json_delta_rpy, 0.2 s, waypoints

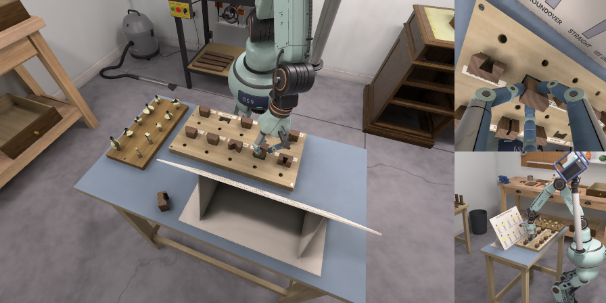R 385 137 50, 10 -12 -99, -1 -99 12, 25, tips 0 -19 145, 19 10 146, -19 10 146. Base. Camera 845 191 612, -57 -23 -79, -36 93 -1

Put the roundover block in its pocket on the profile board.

{"arm": {"position": {"x": 0.6, "y": -1.0, "z": -5.0}, "rotation": {"roll": -0.4, "pitch": -0.2, "yaw": 0.0}, "grip": 0.07, "thumb": {"thumb_x": 0.0, "thumb_y": 3.0, "thumb_z": -1.1}, "index": {"index_x": -7.9, "index_y": -2.3, "index_z": -3.0}, "middle": {"middle_x": 7.9, "middle_y": -2.3, "middle_z": -3.0}}, "base": {"forward": -0.1, "left": 0.1, "turn_left": 0.0}}
